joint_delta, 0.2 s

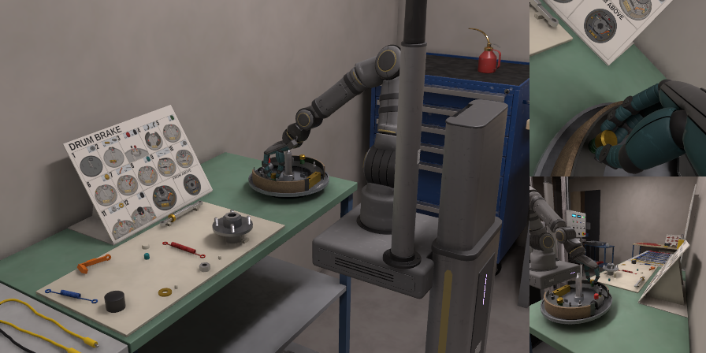R joints 88 23 76 129 -22 12 -2, 459 -58 941, 1 9 -100, 100 6 1, 11, tips 12 26 105, 21 50 106, 5 51 105. Torso joints 547. Base. Camera -597 1422 1689, 55 -74 -38, -81 -58 -3

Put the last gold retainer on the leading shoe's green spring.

R499500499500500500500501t500499500i500501500m500501500 B500500500
